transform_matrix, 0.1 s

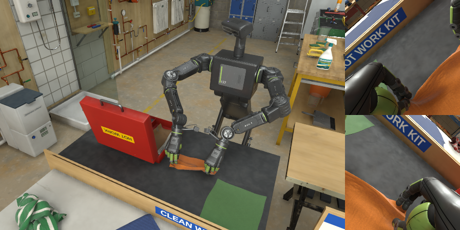R 650 -80 40, -1 4 -100, 99 17 -1, 22, tips 15 28 124, 24 66 126, 6 65 125, -10 40 66, -21 39 59. L 637 104 45, 0 -7 -100, -100 9 -1, 0, tips 13 -37 123, 23 -48 125, 6 -51 123, -10 -43 56, -22 -42 51. Base. Camera 1512 396 996, -72 -42 -56, -51 86 1
right matrix: -0.167 0.986 -0.012 0.650 0.985 0.168 0.039 -0.080 0.040 -0.005 -0.999 0.040; gripper: 0.022; thumb: 0.015 0.028 0.124; index: 0.024 0.066 0.126; middle: 0.006 0.065 0.125; ring: -0.010 0.040 0.066; little: -0.021 0.039 0.059
left matrix: -0.091 -0.996 0.000 0.637 -0.993 0.090 -0.074 0.104 0.073 -0.007 -0.997 0.045; gripper: 0.000; thumb: 0.013 -0.037 0.123; index: 0.023 -0.048 0.125; middle: 0.006 -0.051 0.123; ring: -0.010 -0.043 0.056; little: -0.022 -0.042 0.051
base: 0.000 0.000 0.000

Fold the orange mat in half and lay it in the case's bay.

right matrix: -0.172 0.985 -0.009 0.653 0.985 0.172 0.035 -0.079 0.036 -0.003 -0.999 0.022; thumb: 0.015 0.027 0.124; index: 0.024 0.066 0.125; middle: 0.006 0.066 0.125
left matrix: -0.091 -0.996 0.001 0.637 -0.993 0.090 -0.074 0.104 0.074 -0.007 -0.997 0.045; thumb: 0.017 -0.052 0.118; index: 0.020 -0.038 0.121; middle: 0.006 -0.047 0.121; ring: -0.011 -0.043 0.056; little: -0.022 -0.041 0.051
